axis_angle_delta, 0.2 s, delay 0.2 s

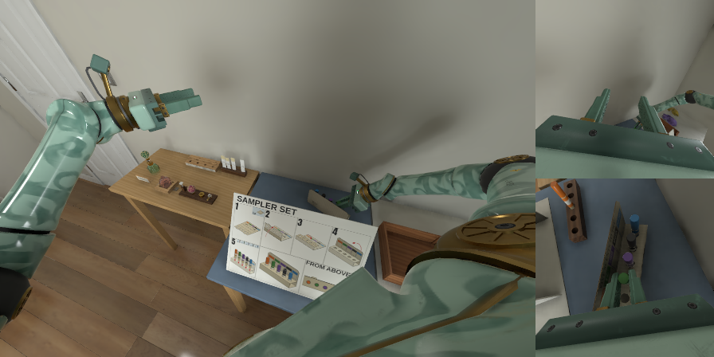R 375 -522 79, 46 35 -81, 59 -81 -1, 15. L 566 -84 537, 7 -100 3, -100 -7 5, 50. Base. Head -28 45. Camera 108 -39 697, 62 -33 -71, -47 -88 0

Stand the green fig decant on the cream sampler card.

right position: 0.0 0.0 -1.0; rotation: -0.68 0.73 -0.04 0.1; gripper: 0.9
left position: 0.0 0.0 0.0
base: 0.0 0.0 0.0
head: 0.1 0.0
